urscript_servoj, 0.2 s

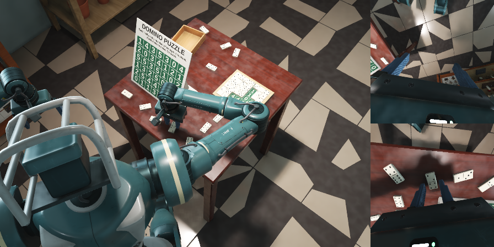R joints 61 70 -72 124 -104 87 -85, 360 -287 755, 2 0 -100, 66 75 1, 34. L joints 90 35 -65 110 -81 113 -103, 395 131 960, 0 0 -100, 0 100 0, 110. Torso joints 262. Base. Camera -295 -178 1879, 49 -12 -86, -31 -95 -4
servoj([1.0594, 1.2219, -1.2586, 2.1692, -1.8219, 1.5188, -1.4920]) # right
rq_move(177) # right
servoj([1.5786, 0.6185, -1.1405, 1.9221, -1.4059, 1.9749, -1.8025]) # left
rq_move(0) # left
set_torso([0.262])
set_base([0.000, 0.000, 0.0000])

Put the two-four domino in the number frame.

servoj([1.0320, 1.2203, -1.2742, 2.1643, -1.8526, 1.4882, -1.4909]) # right
set_base([0.000, 0.000, 0.0001])
